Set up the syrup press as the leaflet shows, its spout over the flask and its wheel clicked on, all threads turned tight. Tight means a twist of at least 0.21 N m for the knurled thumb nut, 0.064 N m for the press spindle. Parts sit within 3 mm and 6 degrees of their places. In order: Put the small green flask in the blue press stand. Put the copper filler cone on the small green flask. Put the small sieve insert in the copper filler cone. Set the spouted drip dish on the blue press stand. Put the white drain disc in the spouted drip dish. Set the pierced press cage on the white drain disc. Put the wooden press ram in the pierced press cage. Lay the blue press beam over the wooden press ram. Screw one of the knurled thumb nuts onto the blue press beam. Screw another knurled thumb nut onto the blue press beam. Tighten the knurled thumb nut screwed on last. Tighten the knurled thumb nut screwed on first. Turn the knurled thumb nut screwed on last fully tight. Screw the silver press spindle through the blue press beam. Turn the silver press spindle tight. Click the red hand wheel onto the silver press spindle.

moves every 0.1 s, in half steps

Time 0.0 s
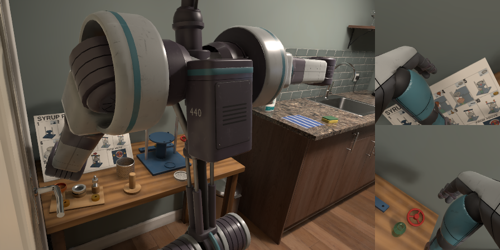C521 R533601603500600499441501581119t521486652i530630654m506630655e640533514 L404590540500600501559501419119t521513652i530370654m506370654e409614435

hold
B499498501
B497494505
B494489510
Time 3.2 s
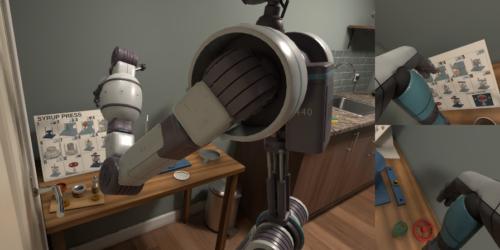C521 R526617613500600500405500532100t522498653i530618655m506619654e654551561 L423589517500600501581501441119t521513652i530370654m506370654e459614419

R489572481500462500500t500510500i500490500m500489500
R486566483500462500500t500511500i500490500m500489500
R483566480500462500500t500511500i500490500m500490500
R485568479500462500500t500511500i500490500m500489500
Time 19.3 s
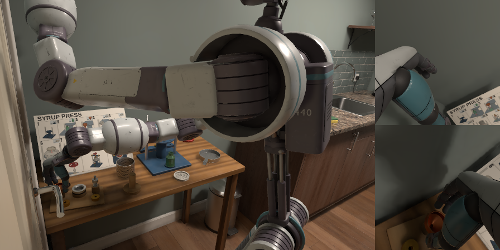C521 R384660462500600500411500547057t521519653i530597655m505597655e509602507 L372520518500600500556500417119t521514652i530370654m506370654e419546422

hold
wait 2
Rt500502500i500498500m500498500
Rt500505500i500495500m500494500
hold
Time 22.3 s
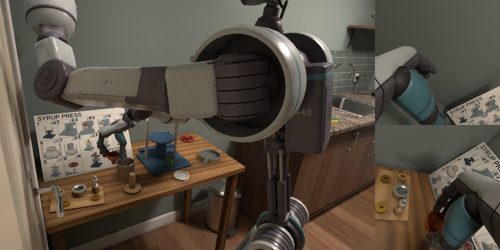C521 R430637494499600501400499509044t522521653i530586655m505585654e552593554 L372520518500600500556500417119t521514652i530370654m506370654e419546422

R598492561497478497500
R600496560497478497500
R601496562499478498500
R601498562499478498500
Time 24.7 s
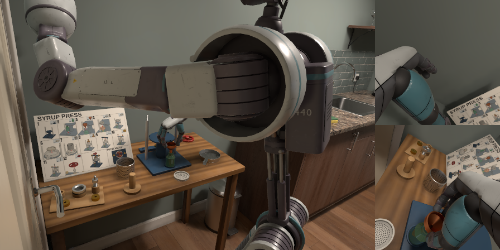C521 R492640536500600500405500470044t522521653i530586655m505585654e623560573 L372520518500600500556500417119t521514652i530370654m506370654e419546422

R501510502
R500510500
R500510500
R499510498
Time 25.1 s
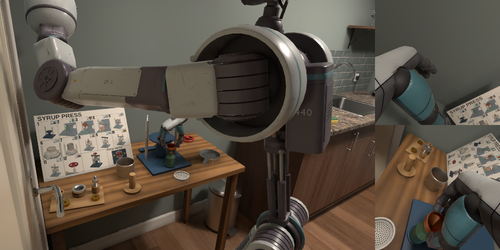C521 R492642536500600500405500470044t522521653i530586655m505585654e623561573 L372520518500600500556500417119t521514652i530370654m506370654e419546422

R500510500
R500510500
R500510500
R500512500
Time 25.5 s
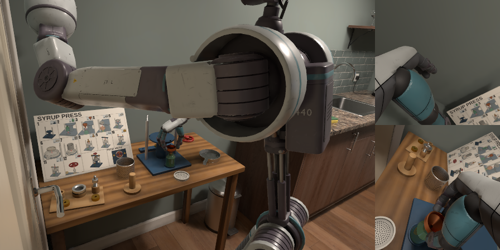C521 R491644536500600500405500470044t522521653i530586655m505585654e622562573 L372520518500600500556500417119t521514652i530370654m506370654e419546422

R500512500
hold
R500500500
hold
hold
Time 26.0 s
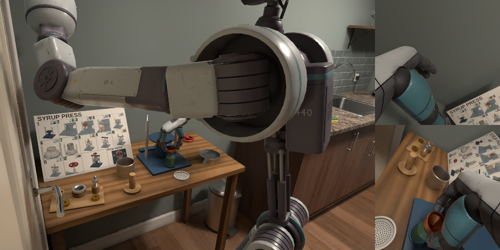C521 R492645536500600500405500470044t522521653i530586655m505585654e622562572 L372520518500600500556500417119t521514652i530370654m506370654e419546422

hold
hold
hold
Rt500510499i499494499m501496499 L514500520
R501502502t500504500i500498500m500498500 L528498539
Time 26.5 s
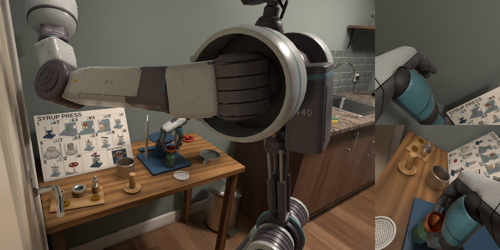C521 R491645535500600500405500470044t522521653i530586655m505585654e622562572 L374520520500600500556500417119t521514652i530370654m506370654e419546423

R501502502t500499500i500501500m499500500 L540498560e513486534
R501500502m500501500 L544498568e508476525
Ri500501500 L543500561e505476519
R500498500t500499500i500501500m500501500 L536500543e502480512
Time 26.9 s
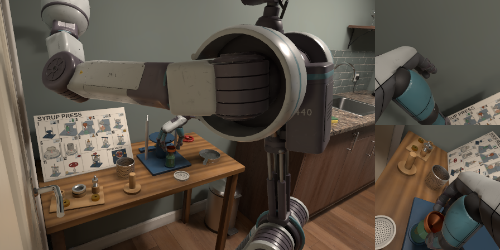C521 R492645536500600500405500470047t521519653i530587655m505586655e622562572 L382520532500600499556500417119t521514652i530370654m506370654e421542429

R499496498t500498500i500503500m500503500 L521500522e501490504
R499492498t500494500i500508500m500509500
R499478498i500510500m500512500 L500500500
R496466495500502500500t500497500m501509500
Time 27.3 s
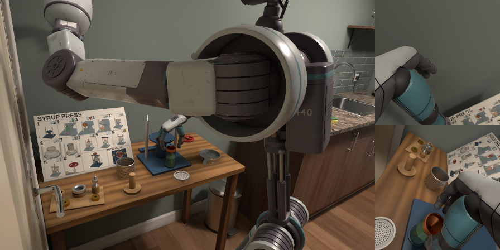C521 R492642536500600500405500470062t521514653i530596655m505596655e622561573 L384520534500600500556500417119t521514652i530370654m506370654e421540429

R475460482500506500500t500501500
R450466461500510500500t500503500
R427474444500512500500t500503500
R414480434500514500500t500502500
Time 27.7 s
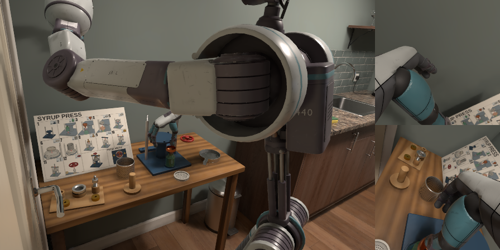C521 R481635527500600500403500477062t521516653i530598655m506599655e614566573 L384520534500600500556500417119t521514652i530370654m506370654e421540429

R410486429500516500500
R411494428500516500500t500501500e393558488
R411500428500516503500e391556482
R411504428500516503500
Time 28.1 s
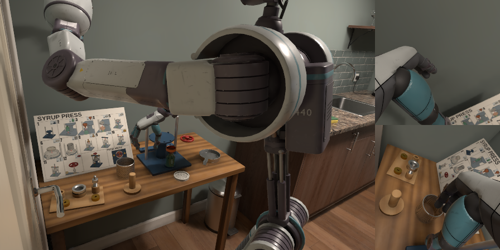C521 R462634513500600499401500488061t522517653i530598655m506599655e592578571 L384520534500600500556500417119t521514652i530370654m506370654e421540429

R413510427501516502500
R413512427500516500500
R413516427501514502500
R416518427501514502500e395546447
